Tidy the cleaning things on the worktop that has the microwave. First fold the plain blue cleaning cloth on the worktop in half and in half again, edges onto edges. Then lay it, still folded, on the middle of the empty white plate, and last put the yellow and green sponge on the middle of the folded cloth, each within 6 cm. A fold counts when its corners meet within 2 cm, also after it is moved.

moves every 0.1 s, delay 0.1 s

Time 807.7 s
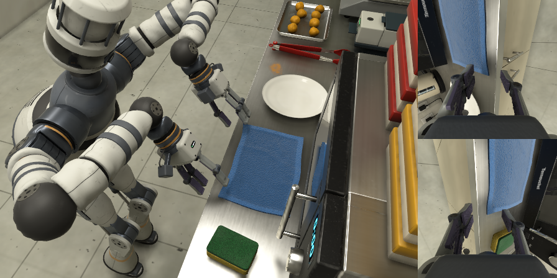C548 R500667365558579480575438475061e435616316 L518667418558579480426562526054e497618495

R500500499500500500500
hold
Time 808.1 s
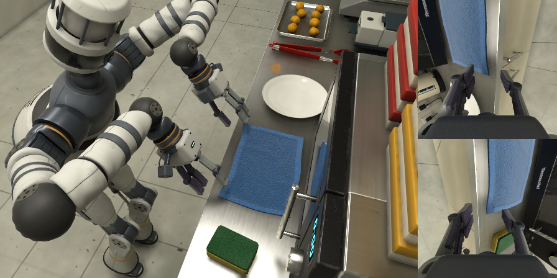C548 R500667364558579480575438475061e435617316 L518667418558579480425562525054e497618495

R506526500 L506526499
R505527499 L505527499
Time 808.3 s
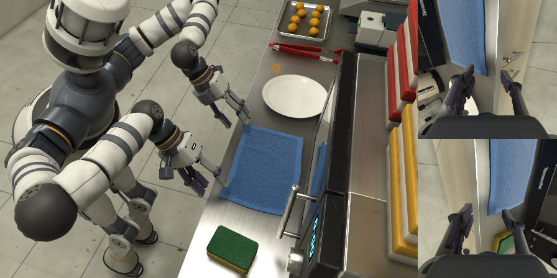C548 R502672364558579480575439475061e437618316 L519672418558579480425561525054e498620495

R500519500 L500519500500501500500
R492509502 L494509502
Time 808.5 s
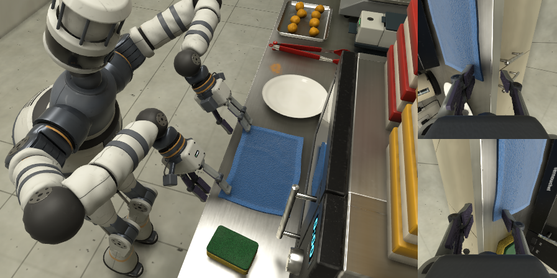C548 R502677364558579480575438475061e438620316 L519676417558579480426562526054e499621495

R486503505 L489503504
R484500506e499499500 L486501505
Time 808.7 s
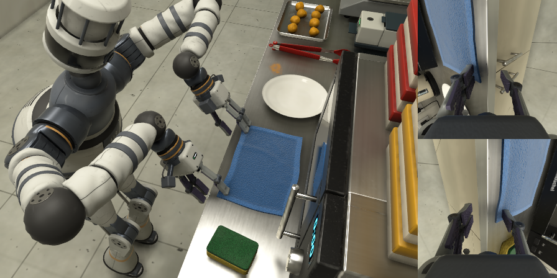C548 R500677365559579480574438475061e438619316 L518676418558579480426562526055e499621495

R483501506 L485501505500500500497e500501501
R483501505 L485501505
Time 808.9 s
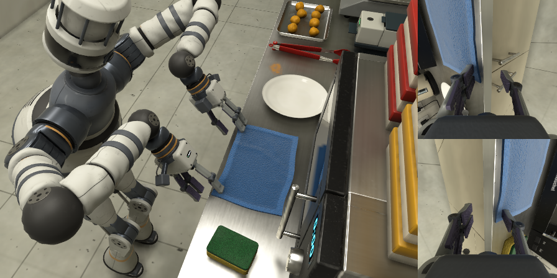C548 R496677366559579480574438475061e438619316 L515676419559578479426562526054e498621495

R487500504500500500496 L488501504
R500497500499501497500 L500498500499500497500
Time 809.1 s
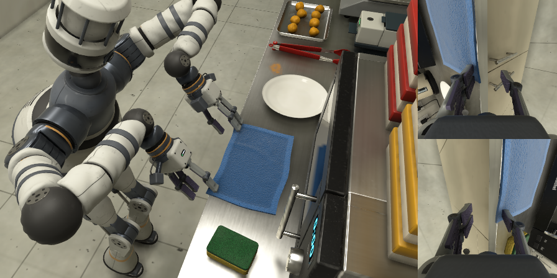C548 R493677367559578480574438475061e437619316 L512676420559578479426563525053e498621496

R514494495498501493492 L513496496498500494500
R522491493497500491500 L521494494497500491500
